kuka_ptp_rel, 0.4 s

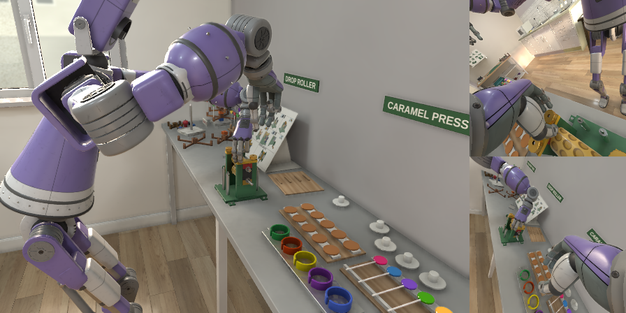R joints 142 85 -95 106 111 -78 -16, 420 -349 394, 0 0 -100, 77 64 0, 35, tips 15 22 124, 23 71 125, 6 72 125, -10 40 66. L joints 105 18 -94 62 125 -77 -86, 508 2 174, 0 -1 -100, 55 83 -1, 34, tips 16 -22 124, 24 -71 125, 6 -71 125, -10 -41 60. Torso joints 473. Base. Camera 95 -1038 592, 33 88 -35, 94 -35 1

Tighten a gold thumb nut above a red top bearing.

R: GRIP(34.1)
L: PTP_REL {A1 0.34, A2 0.13, A3 0.19, A4 0.09, A5 0.10, A6 -0.36, A7 0.19}
L: GRIP(33.9)
L: SET_thumb({thumb_x -0.4, thumb_y -1.2, thumb_z 0.9})
L: SET_index({index_x -1.0, index_y 0.0, index_z 0.0})
L: SET_ring({ring_x 0.0, ring_y 0.0, ring_z 2.6})
